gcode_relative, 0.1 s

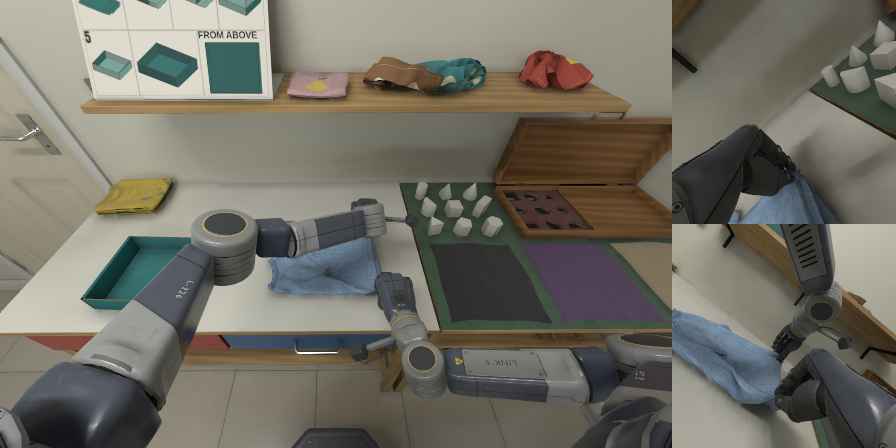R 454 -107 866, 59 7 -81, 80 9 59, 0, tips 14 40 124, 19 50 125, 4 48 126, -13 47 122, -27 49 109. L 676 -101 862, 23 -1 -97, -97 7 -23, 0, tips 12 -39 125, 23 -48 125, 3 -52 126, -12 -47 122, -28 -49 109. Base. Head 0 46. Camera 115 -1 1445, 70 0 -72, 0 -100 0

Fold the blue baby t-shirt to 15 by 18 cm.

T1 G91 G1 X3.9 Y-2.3 Z-2.3 A-0.2 B1.3 C-0.2 S0.0
T2 G91 G1 X0.8 Y-1.3 Z-5.9 A0.1 B0.4 C0.0 S0.0
